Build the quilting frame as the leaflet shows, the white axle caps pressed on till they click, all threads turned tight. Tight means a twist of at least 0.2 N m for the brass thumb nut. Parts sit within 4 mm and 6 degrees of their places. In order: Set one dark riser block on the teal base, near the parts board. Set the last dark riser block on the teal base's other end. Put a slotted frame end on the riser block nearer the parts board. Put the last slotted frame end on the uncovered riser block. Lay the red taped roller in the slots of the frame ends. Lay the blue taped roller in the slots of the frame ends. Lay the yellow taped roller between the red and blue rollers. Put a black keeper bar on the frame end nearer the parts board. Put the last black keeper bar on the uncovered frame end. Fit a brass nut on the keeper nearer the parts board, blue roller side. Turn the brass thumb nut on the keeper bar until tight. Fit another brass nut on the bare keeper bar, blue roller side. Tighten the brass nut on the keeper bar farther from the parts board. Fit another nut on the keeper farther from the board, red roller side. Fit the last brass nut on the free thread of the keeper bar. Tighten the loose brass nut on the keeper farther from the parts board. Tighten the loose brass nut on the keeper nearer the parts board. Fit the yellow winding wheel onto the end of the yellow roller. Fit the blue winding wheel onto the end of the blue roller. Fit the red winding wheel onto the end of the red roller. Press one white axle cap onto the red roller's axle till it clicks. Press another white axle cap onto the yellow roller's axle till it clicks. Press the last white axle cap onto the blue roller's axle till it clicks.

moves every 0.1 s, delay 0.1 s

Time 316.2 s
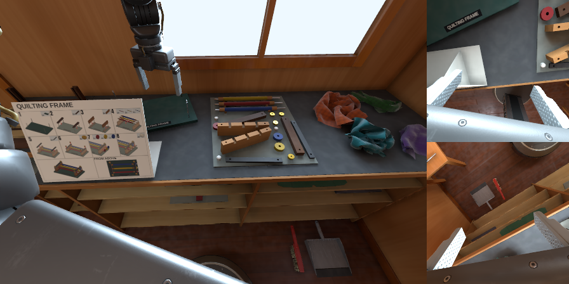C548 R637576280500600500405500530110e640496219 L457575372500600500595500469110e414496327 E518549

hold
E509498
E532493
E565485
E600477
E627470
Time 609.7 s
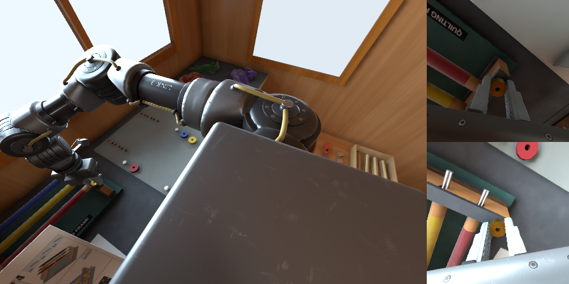C553 R391645312500600500600500499023e440553338 L350646238500600500472500404023e373544190 E436553

R500502499500561500500e500502500 L499499501500560500500e499500500
R500502499500560500500e500501499 L499499501500560500500
R500502499500560501500e500501501 L499499501500560500500e500500501
R501502499500560501500e501501502 L499499502500560500500
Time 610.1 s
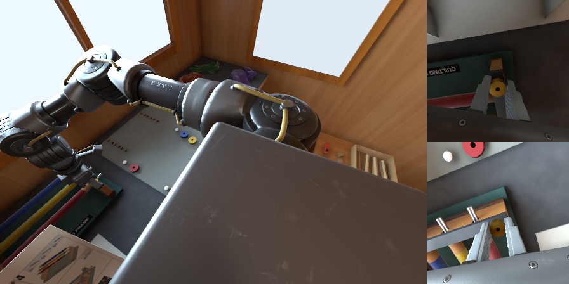C553 R390646312500600500574500433023e440553337 L350646237500600500416500446023e373544191 E436553

R501502499500560500500e500501501 L500499502500559499500e499501500
R501502499500561500500e500502500 L500499502500560499500e499502499
R501502499500560500500e500499499 L500499502500560499500
R501502499500560500500 L500499502500560499500e500499501
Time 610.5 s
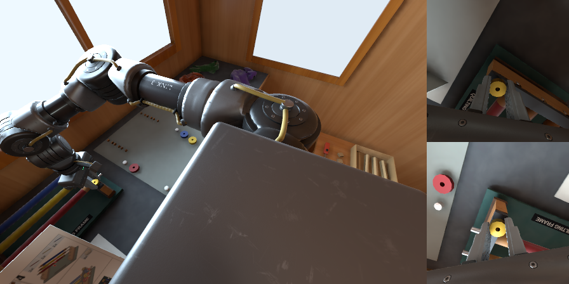C553 R391646312500600500502500400023e440553338 L350646237500600500403500524023e373544190 E436553

R501501499500557500500 L501499502500561499500
R501501499500538500500 L501499502500560499500
R501501499500517500500 L501499502500556499500
L501499501500537499500
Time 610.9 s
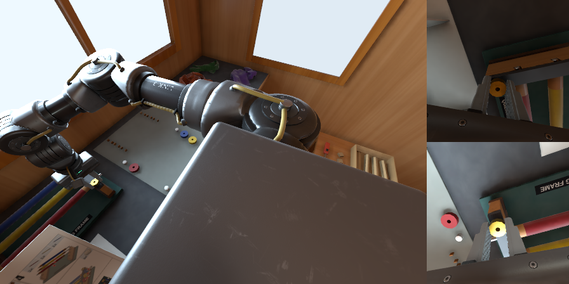C553 R391645312500600500443500418023e441555338 L350646237499600500451500587023e374542191 E436553

L501499501500516499500
hold
hold
R501502499500500500512 L501499501500499499512
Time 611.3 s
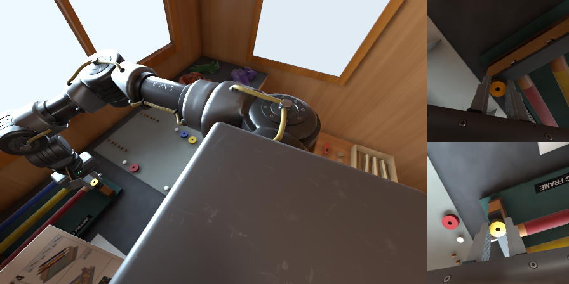C553 R391645312500600500442500419023e441555338 L350646238500600500473500596023e374540193 E436553

hold
hold
hold
R500500500500497500500 L501500500500496500500
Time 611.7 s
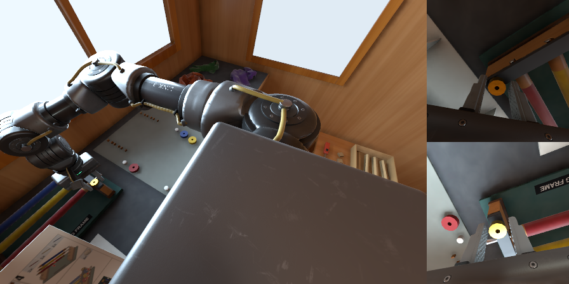C553 R391646312500600500442500419035e441556338 L350646238500600500472500596035e374540193 E436553

R500499500500479500500e500492499 L501500500500478500500
R500499500500458500500 L501500499500458500500
R500499500500445500500 L500500499500446500500
R500500500500443500500e497486497 L500500499500443500500
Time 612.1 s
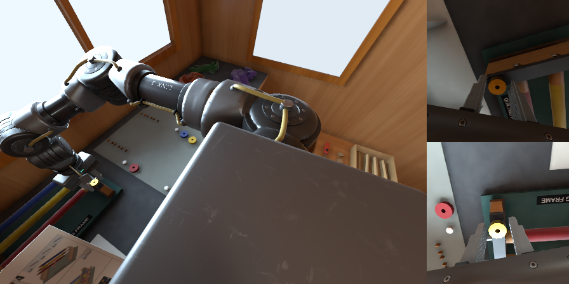C553 R391646312500600500475500403035e440553338 L350646238500600500439500580035e374542192 E436553

R500500500500443500500 L500500500500443500500
R500499500500443500500 L500500500500443500500
R500500500500442500500 L500500500500442500500
R500499500500443500500e497485492 L500500500499443500500
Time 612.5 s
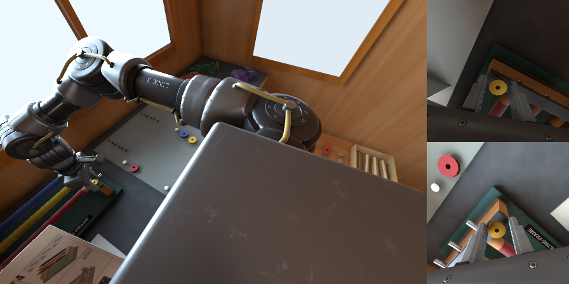C553 R391646312500600500551500414035e440548336 L350646238500600500401500514035e373547189 E436553

R500500500500442500500 L500500500499443500500
R500499500500443500500e498489495 L501500500500443500500
R501500500500443500500e500498499 L500500500500442501500e500506497
R500500500500442500500 L500500500500442501500
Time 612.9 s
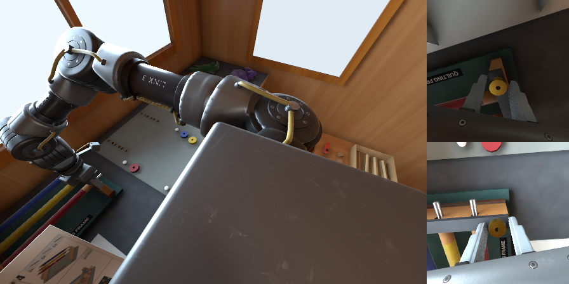C553 R391646312500600500597500475035e439544334 L350646238501600500420501440035e373553187 E436553

R501501500500442500500e500501500 L500500501500443500500e499500501
R500499501500442500500e500500500 L501499500500443500500
R501500500500443500500e500502501 L500499500499443500500e500496503
R500500500500443500500e500501500 L501500500499442500500
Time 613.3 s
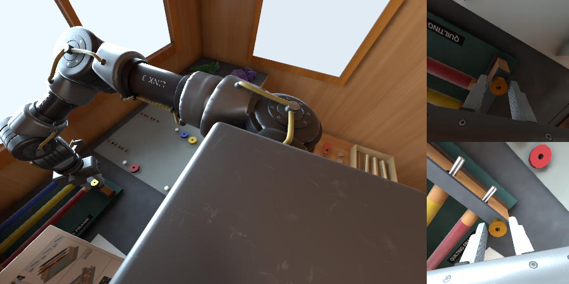C553 R391646312500600500586500551035e439543334 L350646238500600500486500401035e373553187 E436553

R500500500500443500500e500502500 L500499500500443500500e499497501
R500500500500444500500 L500500500500443500500
R500500500500443500500e500500500 L500500500500443500500e500499500
R500499499500443500500e500503500 L501501500500446500500
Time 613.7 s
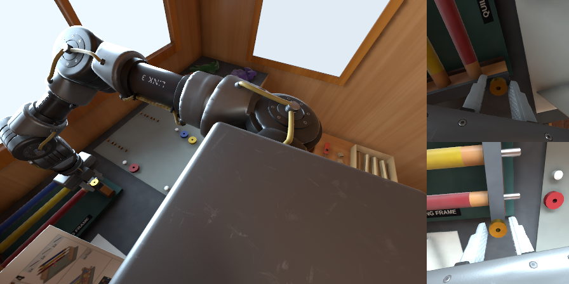C553 R391646312500600500525500597035e438543333 L350646238500600500560500420035e373553187 E436553

R501500500500442500500 L500500500500464500500
R500500501500443500500e500499500
R500499500500443500500e500501500 L500499500
R500500500500443500500e500502500
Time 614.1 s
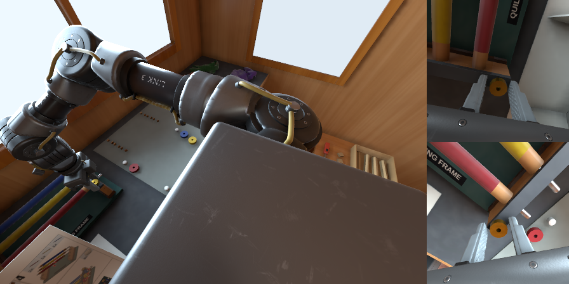C553 R391646312500600500441500581035e438543334 L350646238500600500588500452035e373554187 E436553

R500500500500442500500e500501500
R500500500500443500500
R500500500500443500500e500498500
R501499500500446500500
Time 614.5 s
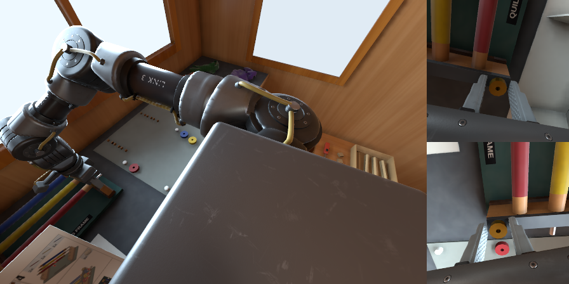C553 R391646312500600500401500515035e438542333 L350646238500600500587500451035e373554187 E436553

R501500500500465499500
R500500500500485500500
hold
R500499500500500500500
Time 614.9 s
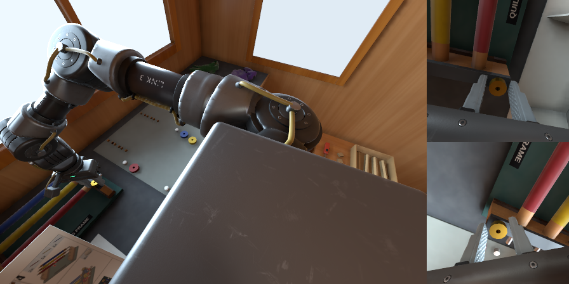C553 R391646312500600500401500484035e438541333 L350646238500600500587500451035e373554187 E436553

hold
R500500500500500500465 L500500500500500500465
hold
hold
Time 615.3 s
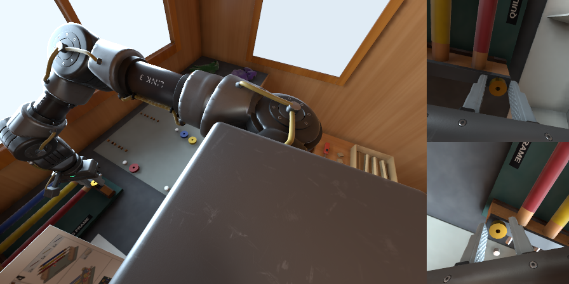C553 R391646312500600500401500483035e438541332 L350646238500600500587500451035e373554187 E436553

hold
hold
hold
R500499500500512500500 L500500500500512500500
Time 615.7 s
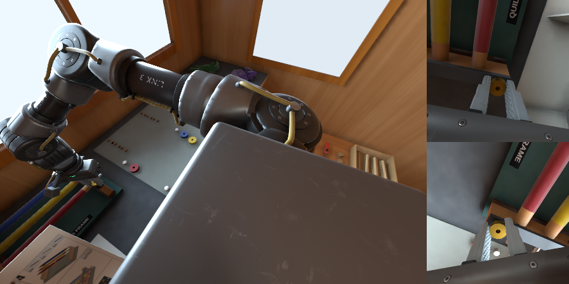C553 R391646312500600500401500484023e438541332 L350646238501600500587500451023e373554187 E436553

R500499500500533500500 L500500500500533500500e500491503
R500499500500550500500 L500500500500550500500
R500499500500557500500 L500500500500557500500
R501499500500559500500 L500500500500558500500
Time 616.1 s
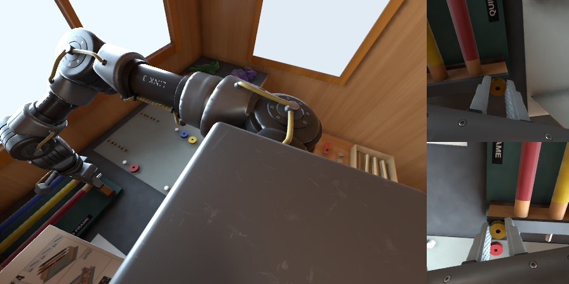C553 R390646312500600500405500530023e439544334 L350646238501600500556500417023e373551187 E436553

R501499500500559500500 L500500500500558500500
R501499500500558500500 L500500500501558500500e501484505
R502499500500559500500 L500500500501559500500
R502499499500558500500 L500499501500558500500e501491505
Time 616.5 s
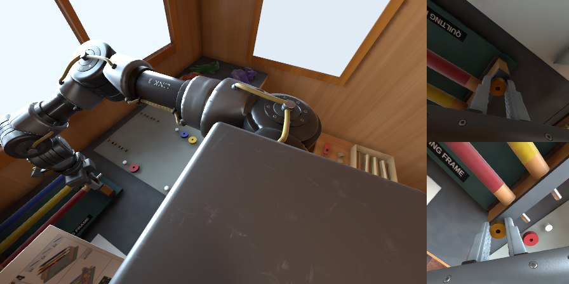C553 R390646312500600500456500590023e440550336 L350646238500600500479500402023e373547189 E436553

R502499499500558500500e501507503 L500499501500558500500
R502499499500558500500e500501500 L500499501501558500500e501500500
R502499499500558500500e500499499 L500499501501558500500e501501500
R502499498500558500500e499498499 L500499501501557500500e500500499
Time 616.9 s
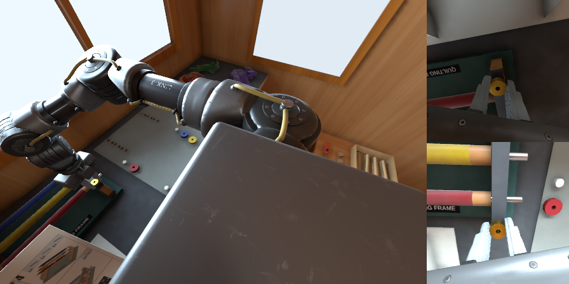C553 R390646312500600500534500594023e441553338 L350646237500600500415500447023e374543191 E436553

R502499498500558500500e500500499 L500499501501558500500e501502500
R502499498500558500500e499499499 L500499501500558500500e500502499
R502499498500558500500e500499499 L500499501500558499500e500501499
R501499497500558500500e499499499 L500499501500558499500e500500502
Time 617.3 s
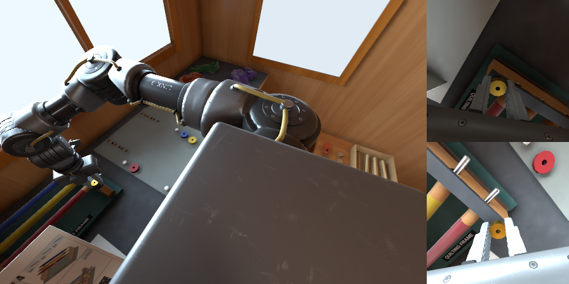C553 R391646312500600500591500541023e441553338 L350646237500600500403500523023e373544190 E436553

R501499497500558500500e500500499 L500499501500558499500
R501499497500558500500e499500499 L500499501500558499500
R500499497500558500500e498497499 L501499501500559499500e501491506
R500499497500557500500 L501499501500546499500
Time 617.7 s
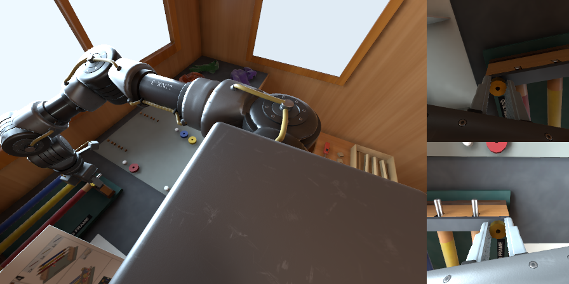C553 R391646312500600500589500455023e440553337 L350646237500600500457500590023e374542192 E436553

R500499497500558500500e500500499 L501499501500525499500
R500499498500559500500e499499499 L501499501500508499500
R499499498500558500500e498499498
R499499498500559500500e498499498
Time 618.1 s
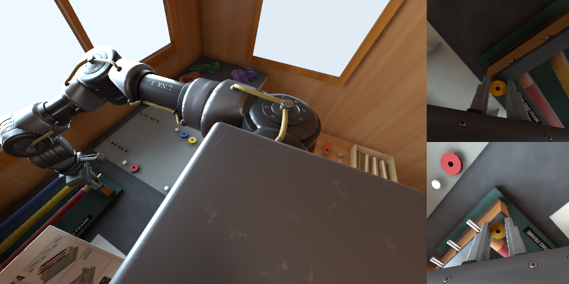C553 R391646312500600500530500405023e440553338 L350646238500600500478500598023e374541192 E436553

R499499498500559501500
R499499499500558501500e500506502
R499499499500558500500
R499499499500546500500
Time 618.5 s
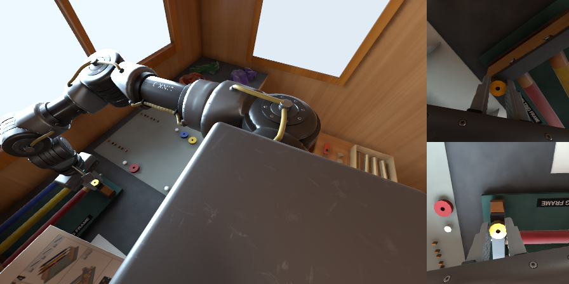C553 R391646312500600500461500408023e441555338 L350646238500600500478500598023e374541192 E436553

R499498499500525500500
hold
hold
hold
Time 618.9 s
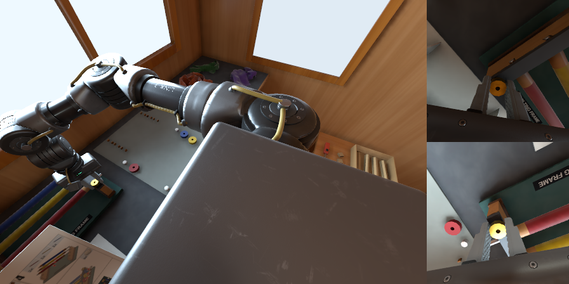C553 R391646312500600500434500425023e441557339 L350646238500600500478500598023e374541192 E436553

R499498500501500500512 L501499501500500500512
hold
hold
R501500500500499500500 L500500499
R500501500500488500500 L500500499500488500500
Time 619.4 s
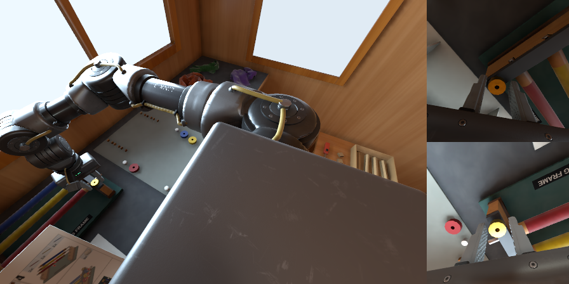C553 R391646312500600500433500425035e441557338 L350646238500600500478500598035e374541193 E436553

R500500500500467500500 L500500499500467500500
R500500499500450500500e499488498 L500500500500450500500
R500499499500443500500 L500500500500443500500
R501500500500443500500 L500500500500443500500
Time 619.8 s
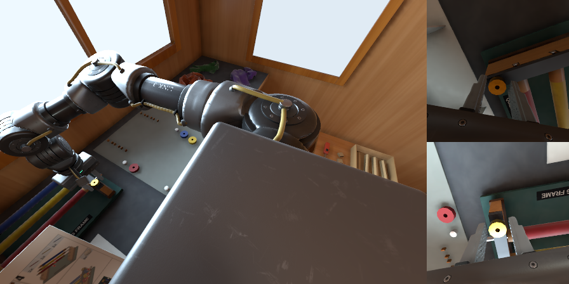C553 R391646312500600500475500403035e440553337 L350646238500600500436500577035e373545190 E436553

R501500500500443500500e498484497 L500500500500443500500
R500500500500443499500 L500500500500443500500
R500499500500443499500 L501500500500443500500
R500499500500443500500 L500500499500443500500
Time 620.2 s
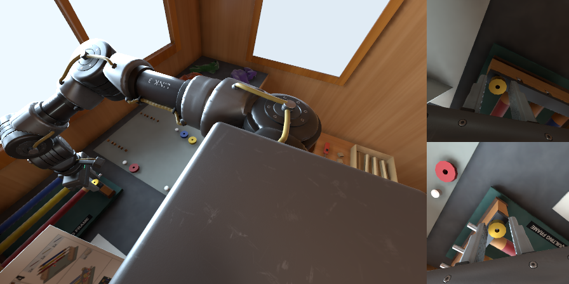C553 R391646312500600500543500410035e439549336 L350646238500600500402500518035e373549189 E436553

R500500500500443500500 L500500500500443500500
R500500500500443500500 L500500500500443500500e499506498
R500500500500443500500 L501500500499443500500e500502501
R501499500500443500500e500496499 L500499500499443501500e500500502
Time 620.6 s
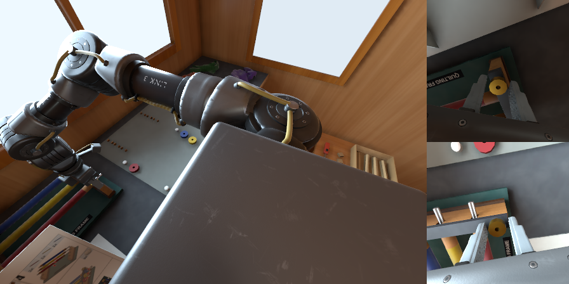C553 R391646312500600500597500475035e438543333 L350646238501600500423501436035e373553187 E436553

R501499500500443500500 L500499501500443501500e500499500
R501500500500443500500e500502501 L500500500500443500500e500501498
R500500501500443500500e500503501 L501500500500443500500e500499499
R500501500500443499500 L501500499500443500500e499498500
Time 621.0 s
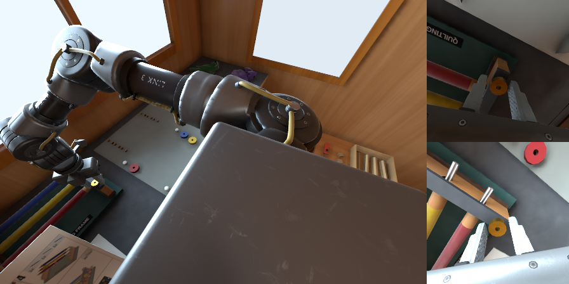C553 R391646312500600500586500551035e438543334 L350646238500600500491500400035e372553187 E436553

R499499500500443500500e500499500 L500499500500443500500
R500499500500443500500e501502502 L500500500500443500500e500500501
R501500500500444500500 L500500500500443500500
R500500500500443500500e500500500 L500499501499455500500
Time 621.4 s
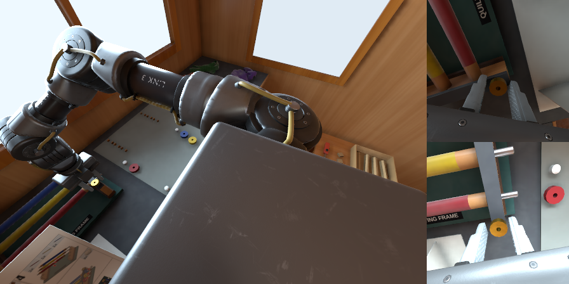C553 R391646312500600500534500594035e439543334 L350646238500600500556500417035e373553187 E436553

R500500500500443500500e500502500 L501500500500476500500
R500500500500443500500e500501500 L500500500500493500500
R500500500500443500500e500499500
R501500500500443500500e501501502
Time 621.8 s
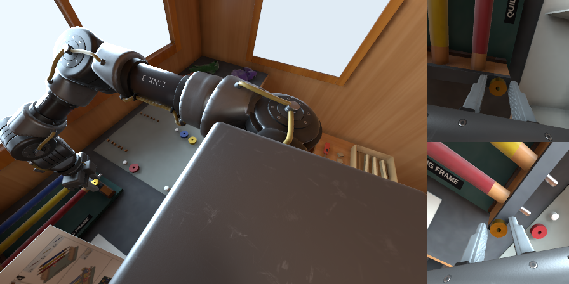C553 R391646312500600500449500586035e438543333 L350646238500600500585500447035e373555187 E436553

R501500500500443500500 Le500496501
R500499500500442500500e500499500
R500499500500443500500e500502500
R501501500500455499500
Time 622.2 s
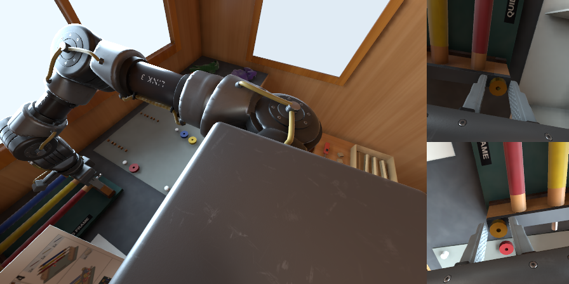C553 R391646312500600500406500534035e438542333 L350646238500600500585500447035e373554187 E436553

R500500500500476500500e500502500
R499499500500492500500
hold
hold
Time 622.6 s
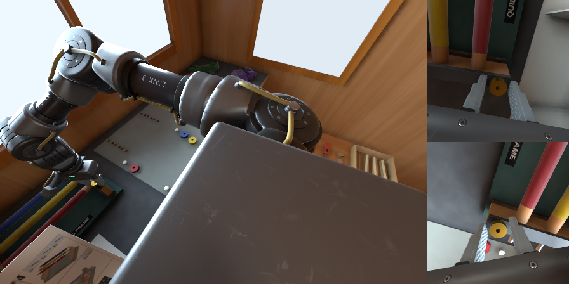C553 R391646312500600500400500493035e438544334 L350646238500600500585500447035e373554187 E436553

hold
R500500500500500500465 L500500500500500500465
hold
hold
hold
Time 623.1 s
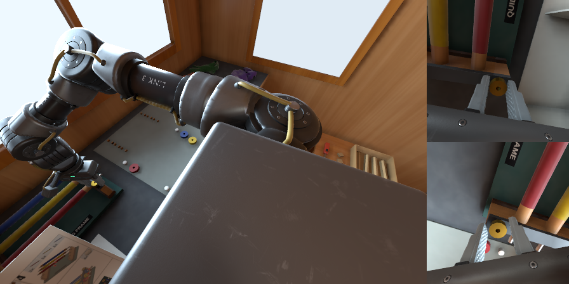C553 R391646312500600500400500493033e438544334 L350646238500600500584500446024e373554187 E436553

hold
hold
R500500500500512500500 L500500500500511500500
R500500500500533500500 L500500500500532500500
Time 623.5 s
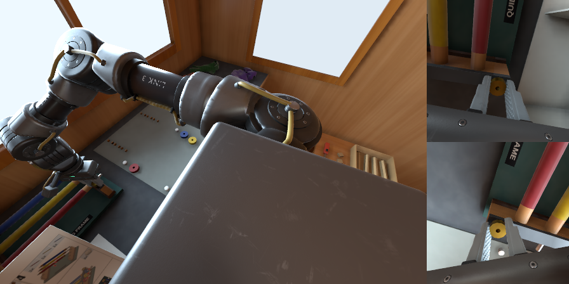C553 R391646312500600500400500494023e438544334 L350646238500600500584500446023e373554187 E436553

R500500500500550500500 L500500500500549500500
R501500500500556500500 L500500500500556500500
R501500500500557500500 L500500500500557500500
R501499500500558500500 L500500500500558500500
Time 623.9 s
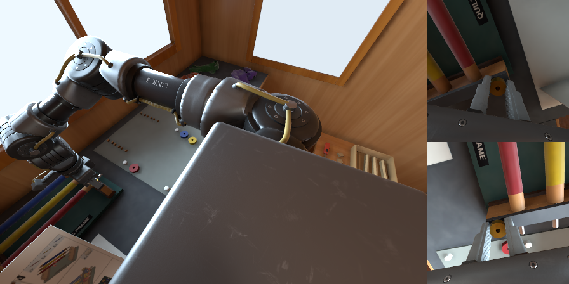C553 R390646312500600500418500557023e439548335 L350646238500600500534500406023e373551188 E436553

R501499499500557500500 L499499500501557500500
R501499499500557500500 L499499501500557500500e501485506
R501499499500557500500e500504501 L499499501500557500500
R501499499500558500500e500499501 L499499501500558500500e500492504
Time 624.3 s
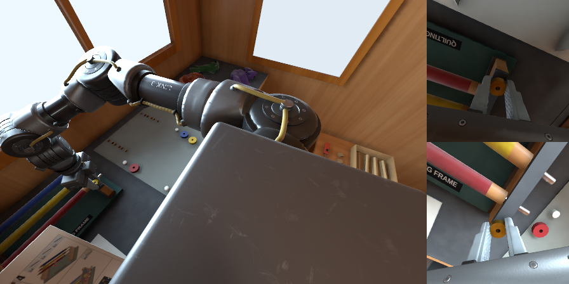C553 R390646312500600500482500598023e440553337 L350646238500600500458500409023e373546189 E436553

R502499499500557500500e500498500 L499499501500557500500e501500501
R501499498500557500500e499499500 L500499501501557500500
R501499498500557500500e500500500 L500499501501557500500e500501499
R501499498500557500500e499498499 L500499501500557500500
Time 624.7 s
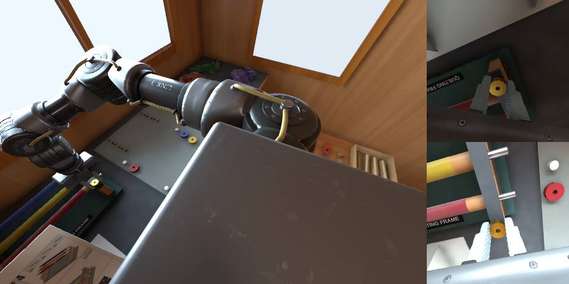C553 R391646312500600500558500582023e441553338 L350646237500600500406500466023e373544190 E436553

R501499498500557500500e500499499 L500499501500557499500e501501502
R501499498500556500500e500499499 L500499502500557499500e500502500
R501499498501557500500e501502499 L500499502500557499500
R501499498501558500500e500502499 L500499502501558499500
